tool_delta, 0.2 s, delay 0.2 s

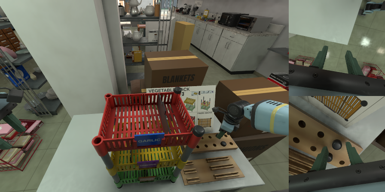R 445 602 377, -1 100 0, 64 1 77, 45. L -384 307 182, 0 100 -1, 9 -1 -100, 45. Base. Head -7 40. Camera 660, 0 64 77, 100 0 0

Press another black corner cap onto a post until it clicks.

R499500519499500500500 L500500500
